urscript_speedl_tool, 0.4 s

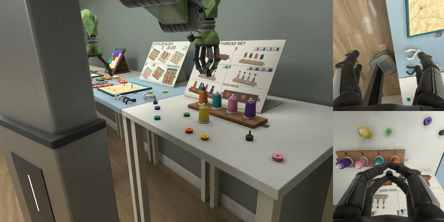R 149 129 866, -1 100 2, -60 -2 80, 0, tips 19 -6 146, 18 6 146, -18 10 146, -18 -7 147. L -359 161 1093, 0 100 0, 92 0 40, 126, tips 18 74 147, 18 -74 147, -18 -74 147, -18 74 147. Base. Camera 297, -2 32 95, 100 5 0

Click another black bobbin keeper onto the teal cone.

speedl(in_tool([-0.001, -0.086, 0.099, 0.00, 0.00, 0.00]), a=5) # right
rq_move(254) # right
set_thumb([0.000, 0.000, 0.000]) # right
set_index([0.000, 0.000, 0.000]) # right
set_middle([0.000, 0.000, 0.000]) # right
set_ring([0.000, 0.000, 0.000]) # right
speedl(in_tool([-0.001, 0.000, 0.000, 0.00, 0.00, 0.00]), a=5) # left
rq_move(0) # left
set_thumb([0.000, 0.000, 0.000]) # left
set_index([0.000, 0.000, 0.000]) # left
set_middle([0.000, 0.000, 0.000]) # left
set_ring([0.000, 0.000, 0.000]) # left
set_base([0.000, 0.000, 0.000])
